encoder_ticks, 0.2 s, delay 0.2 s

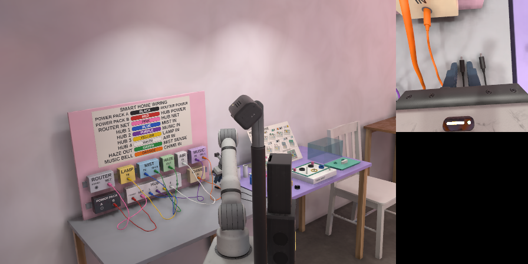R joints 78 43 83 34 36 -66, 279 -674 814, 40 -29 -87, -60 -80 -1, 18. Torso joints 361. Base. Camera -231 1455 1691, 27 -93 -25, -96 -26 -6
2935,2540,2991,2439,2455,1295,18,361,0,0,2048

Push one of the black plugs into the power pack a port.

2932,2544,2994,2446,2446,1291,18,361,0,0,2048
